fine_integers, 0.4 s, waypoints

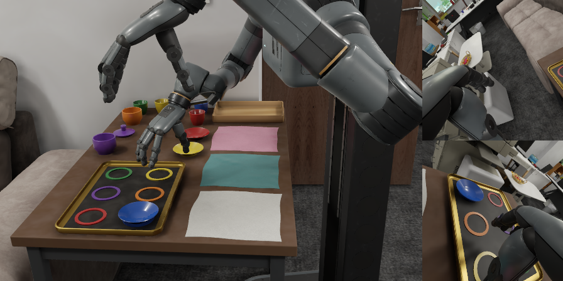R 411 2 73, 4 3 -100, 79 61 5, 96, tips 17 -18 119, 29 107 123, 6 112 122, -18 111 119. L 415 442 389, 0 0 -100, -100 0 0, 96, tips 17 13 122, 29 -106 123, 6 -107 125, -18 -107 121. Base. Camera 377 1150 584, -7 -92 -38, -99 9 -4
41067,242,7330,13811,27916,721,9600,1700,-1817,11862,2919,10717,12296,560,11247,12196,-1844,11145,11865,41536,44213,38876,22206,-22213,13,9600,1688,1270,12194,2906,-10602,12347,560,-10694,12458,-1799,-10700,12100,0,0,0

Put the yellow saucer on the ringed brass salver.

35898,-13724,7260,12622,28518,642,9600,1691,-1826,11899,2963,11128,12022,560,11252,12191,-1813,11165,11858,41538,44222,38870,22214,-22216,3,9600,1688,1270,12194,2906,-10602,12347,560,-10694,12458,-1799,-10700,12100,-3,0,-3
